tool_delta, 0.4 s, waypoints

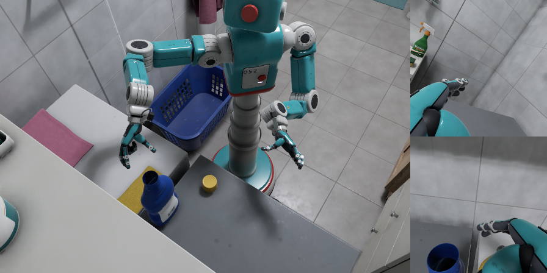R -213 780 419, 40 71 -59, -83 0 -56, 63, tips 10 -8 81, 16 69 82, 4 70 83, -7 26 44, -14 26 40. L 161 862 445, -49 3 -87, -87 0 49, 63, tips 10 24 69, 14 -89 70, 3 -88 71, -8 -88 68, -20 -82 55. Camera 1085, -5 85 52, 100 6 0

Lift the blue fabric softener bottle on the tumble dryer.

R495501570t500500500m499500500r500501499l500500500 L495500500500500500500i500500499m500500500l500499500
